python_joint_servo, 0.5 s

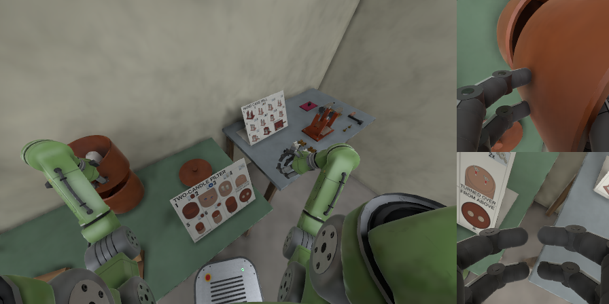R joints 41 -16 50 94 100 -145 72, 469 -321 295, 50 39 -77, 77 -60 20, 7, tips 18 -11 131, 18 12 131, -18 11 131, -18 -11 131. L joints 30 1 55 77 60 -147 -119, 513 451 324, 29 17 -94, 80 49 34, 2, tips 18 10 146, 18 -8 146, -18 -8 145, -18 9 147. Torso joints 811. Base. Head -10 50. Camera 113 -10 873, 63 -11 -77, -17 -98 0
right.servo_j([0.713, -0.285, 0.868, 1.634, 1.738, -2.528, 1.256])
right.gripper.move(0.007)
right.move_thumb(0.018, -0.011, 0.131)
right.move_index(0.018, 0.012, 0.131)
right.move_middle(-0.018, 0.011, 0.131)
right.move_ring(-0.018, -0.011, 0.131)
left.servo_j([0.531, 0.012, 0.959, 1.341, 1.041, -2.571, -2.079])
left.gripper.move(0.002)
left.move_thumb(0.018, 0.010, 0.146)
left.move_index(0.018, -0.008, 0.146)
left.move_middle(-0.018, -0.008, 0.145)
left.move_ring(-0.018, 0.009, 0.147)
torso.move(0.811)
base.move(0.000, 0.000, 0.000)
head.move(-0.176, 0.872)

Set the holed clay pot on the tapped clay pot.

right.servo_j([0.719, -0.286, 0.870, 1.631, 1.744, -2.532, 1.256])
right.move_thumb(0.018, -0.011, 0.130)
left.servo_j([0.597, 0.001, 0.919, 1.424, 1.038, -2.540, -2.224])
left.gripper.move(0.000)
left.move_thumb(0.019, -0.024, 0.123)
left.move_index(0.018, 0.036, 0.110)
left.move_middle(-0.018, 0.035, 0.111)
left.move_ring(-0.018, -0.036, 0.109)
